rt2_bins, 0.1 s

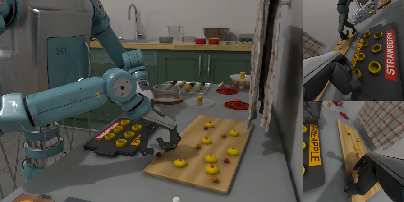R 519 -156 20, 0 0 -100, 76 65 0, 16, tips 17 25 106, 17 68 108, 6 44 74. L 391 57 22, 0 0 -100, -77 64 1, 5, tips 17 -31 106, 18 -59 108, 6 -44 71. Base. Camera 724 -769 346, -33 90 -27, 94 35 -1

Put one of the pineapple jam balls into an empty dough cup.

0 128 128 125 128 128 128 223 128 129 128 129 127 128 128 128 128 128 128 129 128 128 128 226 128 131 129 127 125 128 128 128 128 128 128 128
